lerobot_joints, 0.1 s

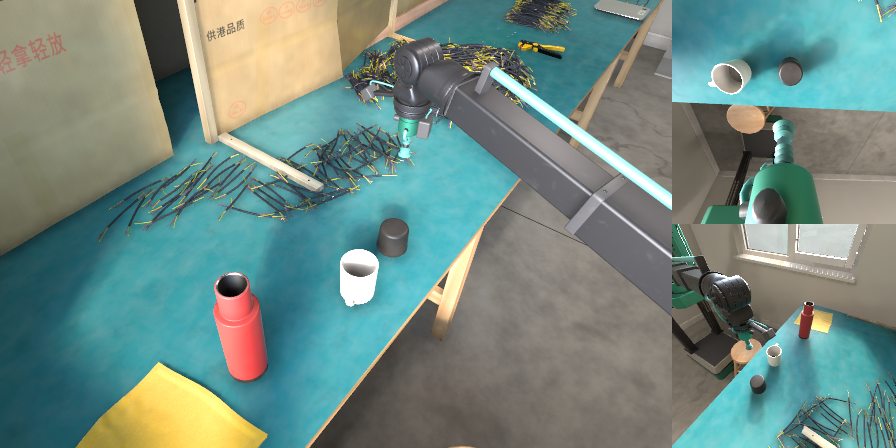R joints 14 100 209 237 0 -100 -30, 934 -220 288, 0 0 -100, 28 -96 0, 40. Torso joints 583. Camera 582 483 860, 42 -57 -71, -79 -61 2
{"j1.pos": 14.0, "j2.pos": 99.9, "j3.pos": 209.1, "j4.pos": 236.6, "j5.pos": 0.1, "j6.pos": -100.1, "j7.pos": -30.4, "grip.pos": 100, "t1.pos": 582.7}

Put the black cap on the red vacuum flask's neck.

{"j1.pos": 14.4, "j2.pos": 96.6, "j3.pos": 207.8, "j4.pos": 234.8, "j5.pos": 0.0, "j6.pos": -96.8, "j7.pos": -35.9, "grip.pos": 100, "t1.pos": 582.7}
